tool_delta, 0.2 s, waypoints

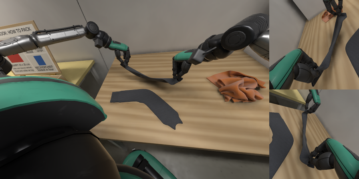R 150 283 311, -3 100 6, -48 -6 88, 0, tips 16 41 124, 25 50 126, 2 47 126, -12 47 122, -28 49 109. L -95 285 474, 4 100 2, -96 5 -29, 0, tips 15 -35 125, 21 -50 125, 4 -47 125, -12 -47 122, -27 -49 110. Base. Head 42 39. Camera 1210, -11 74 66, 99 15 0

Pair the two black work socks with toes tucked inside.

R522471492501501492500t503529486i494484493m502491495r500500500l500500500 L542527494501501491500t503470487i498518492m501508496l500499500 B500500500 E500500
